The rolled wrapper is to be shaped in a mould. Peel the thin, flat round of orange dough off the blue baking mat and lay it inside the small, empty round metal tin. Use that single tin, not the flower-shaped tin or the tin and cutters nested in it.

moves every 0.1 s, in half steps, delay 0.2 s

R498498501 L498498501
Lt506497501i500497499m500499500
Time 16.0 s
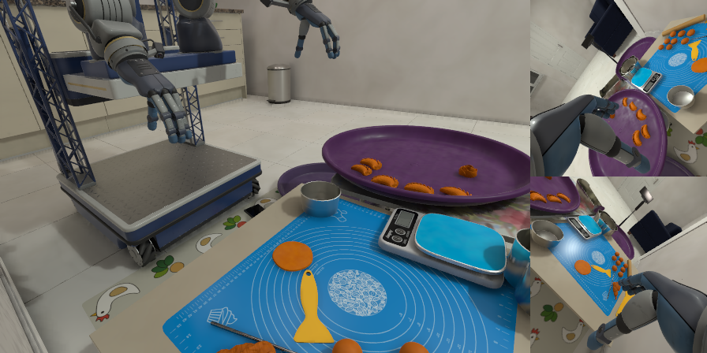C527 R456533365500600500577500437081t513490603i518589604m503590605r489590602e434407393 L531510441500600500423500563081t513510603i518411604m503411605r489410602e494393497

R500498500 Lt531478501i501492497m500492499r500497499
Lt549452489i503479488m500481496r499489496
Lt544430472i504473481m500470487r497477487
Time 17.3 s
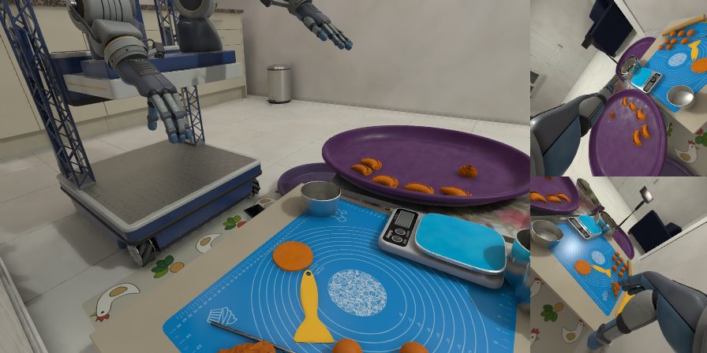C527 R456533365500600500577500437079t513490603i516589604m503573604r489578603e434407393 L531510441500600500423500563024t547413563i522380582m503373589r485378582e494393497

Rm502483472r502478460
Rr501496477 Li500499499m500497496
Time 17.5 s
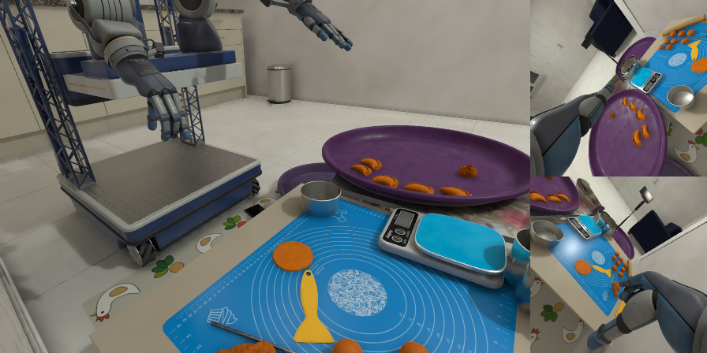C527 R456533365500600500577500437065t513490603i514589604m504546586r490544589e434407393 L531510441500600500423500563024t547413563i522380582m503374589r485378582e494393497

Rm500498494
Rt500501500i500499500m500500496r500500497
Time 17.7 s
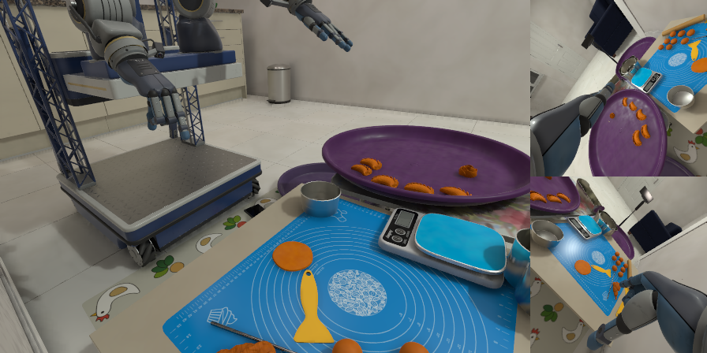C527 R456533365500600500577500437061t513490603i513589604m505537568r491533561e434407393 L531510441500600500423500563023t547413563i522379582m503376592r485378582e494393497

R510502500t500511501i500489501 L495512489499500498500
R528510498t500514501i500487501 L486532473498502497500
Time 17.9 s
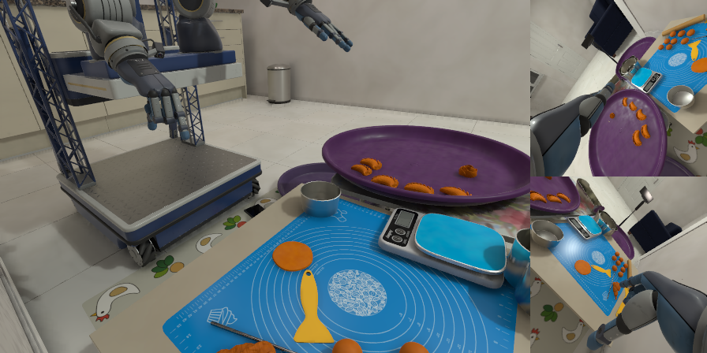C527 R456533365500600500577500437060t513490603i513588604m505536564r492533556e434407393 L531510441500600500423500563024t547413563i522379581m503374589r485378582e494393497

R544518497499498498500t500515501i500485501 L473552458495504496500m500501500
R555522496t500512500i500494500 L464566445493504493500m500497496
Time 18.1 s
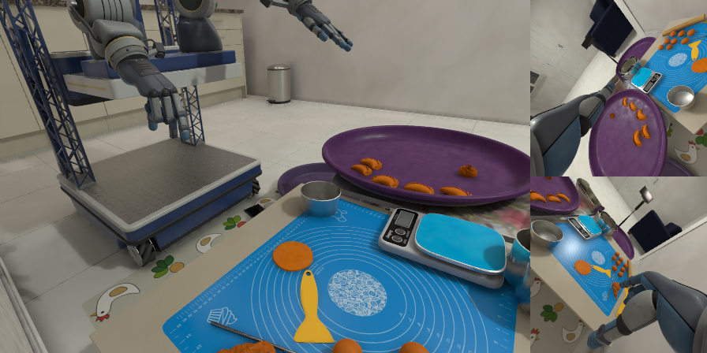C527 R459534364500600500577500437048t513498604i513579605m505537563r491533556e437408393 L530514438501600499423501564024t547413563i522379581m503374589r485378582e498396495

R561524494499498498500t500506500i500494500 L458572439493504493500
R561528494499496498500i500498500 L455572441493504493500
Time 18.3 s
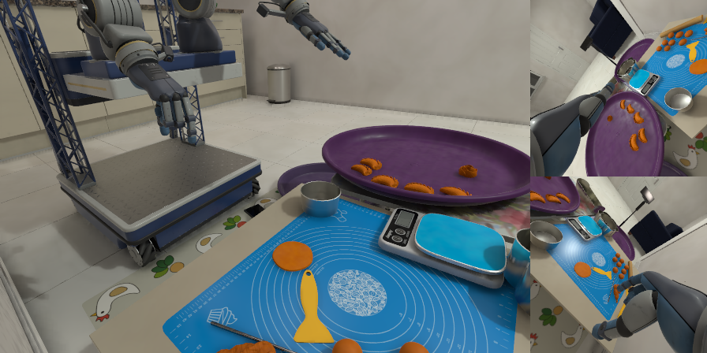C527 R465537364501600500578499437037t513506605i513573605m505537563r491533556e441411393 L526521432503600497424505565023t547413563i522379581m503375591r485378582e506403490

R560532495t500513499i500486499m500500498r500501499 L453572443493504493500e557594431
R560532495499498498500t499500500i500498500m500500499r500501500 L450570442493504493500e547598427
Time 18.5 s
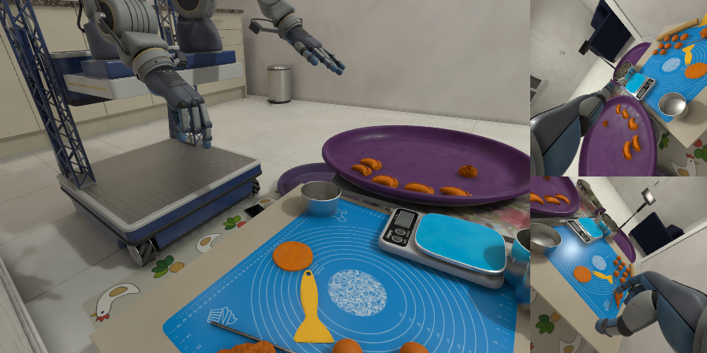C527 R472540363501600499579499438033t513508604i513571605m505537563r491533556e445414392 L521529425506600494425508566024t547413563i522379581m503374589r485378582e513412482

R558534492499498498500t501515498i501484498m500500498r500500499 L447568441493506493500m500501500e531598422
R555538491499498498500t500495500i500505500m500500501r500500501 L446570443493506493500e519600419
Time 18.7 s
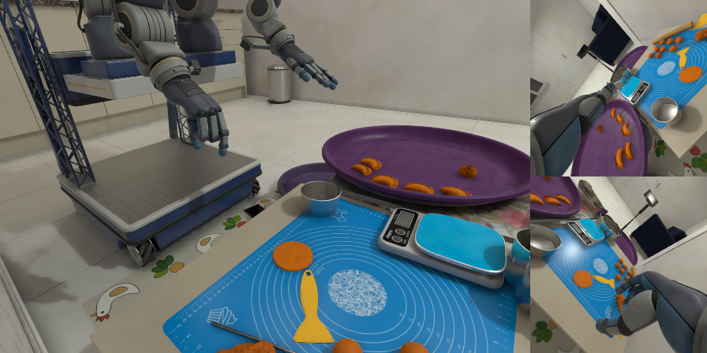C527 R477543363501600499579499439025t513513604i513565605m505537562r491534555e450418392 L517535421507599492426511567024t547413563i522379581m503374589r485378582e519423474

R553542492499498498500t500496500 L445570445493504493500e508600419
R550542492499498498500i499509501 L445568445493504493500m500495494e494598421
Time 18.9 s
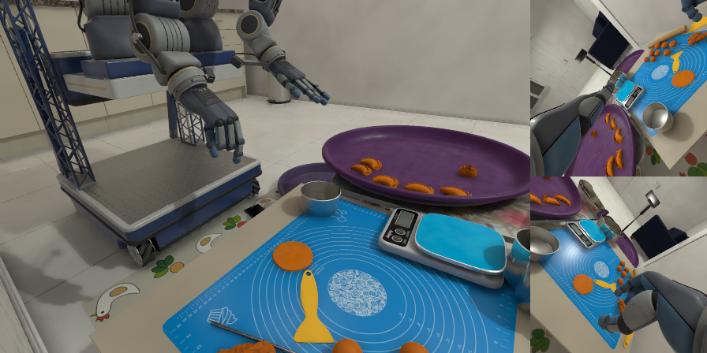C527 R484547362502600499580498440020t513517604i513561605m505537561r491534555e454423391 L512543414510599489428514568023t547413563i522379581m503375590r485378582e521434465

R548546491499496498500 L444570447493504493500e484598424
R544548489 L444570447493504493500e474598428
